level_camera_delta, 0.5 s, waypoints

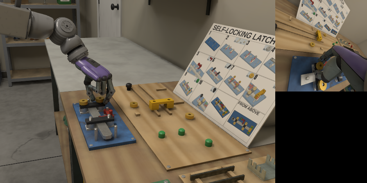R -110 330 812, -1 100 -1, 96 1 -27, 30, tips 15 25 122, 24 70 123, 6 70 123, -8 31 78, -18 32 70. Base. Camera 376, 1 35 94, 100 -3 0

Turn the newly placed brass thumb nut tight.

R500499499502388500501t500500500i500500500m500500500r500500499l500500500 B500500500
